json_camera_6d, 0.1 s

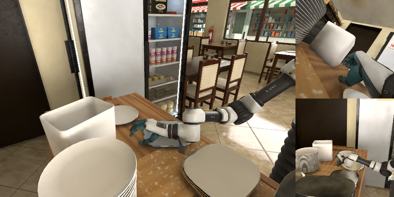R -46 166 692, -75 53 40, -64 -74 -22, 38, tips 15 21 125, 21 74 125, 4 74 125, -12 74 122, -28 76 109. Camera 483, -1 -91 -42
{"arm": {"position": [-0.046, 0.166, 0.692], "rotation": [-0.181, 0.423, -0.888, -0.638, -0.738, -0.221], "gripper": 0.038, "thumb": [0.015, 0.021, 0.125], "index": [0.021, 0.074, 0.125], "middle": [0.004, 0.074, 0.125], "ring": [-0.012, 0.074, 0.122], "little": [-0.028, 0.076, 0.109]}}

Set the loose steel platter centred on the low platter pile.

{"arm": {"position": [-0.045, 0.173, 0.695], "rotation": [-0.182, 0.423, -0.888, -0.638, -0.738, -0.220], "gripper": 0.038, "thumb": [0.015, 0.021, 0.125], "index": [0.021, 0.074, 0.125], "middle": [0.004, 0.074, 0.125], "ring": [-0.012, 0.074, 0.122], "little": [-0.028, 0.076, 0.109]}}
